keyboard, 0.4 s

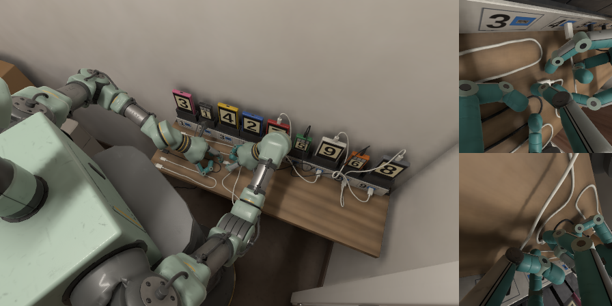R -30 890 441, -56 81 17, -78 -59 23, 31, tips 0 28 102, 18 11 146, -18 11 146. L -80 891 454, 68 73 -2, 73 -68 -3, 10, tips 0 0 147, 16 -10 108, -17 -10 109. Base. Camera 1705, -4 88 48, 100 5 0

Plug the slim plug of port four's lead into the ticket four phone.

-
